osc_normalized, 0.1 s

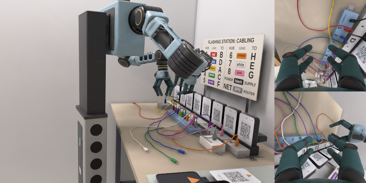R 332 -117 215, 0 71 -71, 0 71 71, 39, tips 19 -28 131, 19 27 131, -19 27 131, -19 -27 131. L 330 38 159, -1 -20 -98, 100 0 -1, 39, tips 19 27 131, 19 -28 131, -19 -27 131, -19 28 131. Base. Camera -376 -1097 407, 42 89 -18, 91 -42 3

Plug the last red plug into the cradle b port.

[0.003, 0.001, -0.001, 0.000, 0.000, 0.000, 0.30, 0.000, 0.000, 0.000, 0.000, 0.000, 0.000, 0.000, 0.000, 0.000, 0.000, 0.000, 0.000, 0.003, 0.001, -0.001, 0.000, 0.000, 0.000, 0.30, 0.000, 0.000, 0.000, 0.000, 0.000, 0.000, 0.000, 0.000, 0.000, 0.000, 0.000, 0.000, 0.004, 0.020, 0.067]
